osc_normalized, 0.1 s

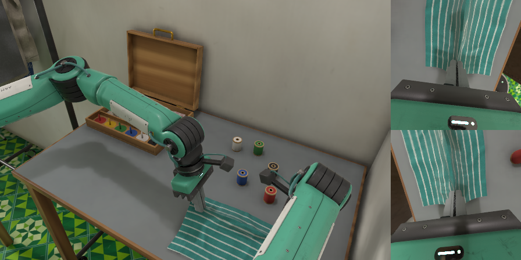R 664 -408 66, -11 25 -96, 92 40 0, 2. L 585 -234 64, 9 -20 -98, -91 -41 0, 2. Base. Camera 287 -619 676, 47 64 -61, 81 -59 0

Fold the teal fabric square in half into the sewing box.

[-0.001, 0.001, 0.068, 0.007, -0.003, 0.000, 0.96, 0.000, 0.002, 0.066, 0.006, -0.003, -0.007, 0.98, 0.000, 0.000, 0.000]
